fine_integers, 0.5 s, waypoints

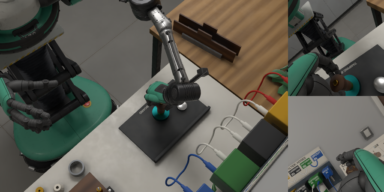R 511 -100 413, 63 77 -12, 76 -57 33, 96, tips 15 -12 123, 21 106 124, 4 106 125, -13 107 122, -28 104 102. L 562 215 91, 8 0 -100, 99 12 8, 30, tips 15 -24 124, 23 -69 125, 6 -69 125, -10 -43 56, -22 -42 51. Base. Camera 946 -171 1128, -37 30 -88, 63 78 0
51080,-10013,41272,-17265,-12145,-18082,9600,1494,-1204,12306,2111,10565,12424,395,10633,12532,-1255,10669,12163,-2811,10437,10222,56209,21511,9111,20485,23081,816,3034,1498,-2398,12384,2341,-6921,12513,627,-6942,12462,-1004,-4293,5590,-2187,-4184,5069,0,0,0

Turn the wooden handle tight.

51172,-9958,41259,-17264,-12153,-18073,9600,1492,-1200,12307,2112,10562,12425,393,10631,12533,-1256,10666,12164,-2812,10435,10223,56222,21506,8567,23998,19507,696,1578,1603,-5328,11387,2162,-5569,12174,592,-5567,11974,-1034,-4233,5617,-2113,-4098,5135,1,-7,0
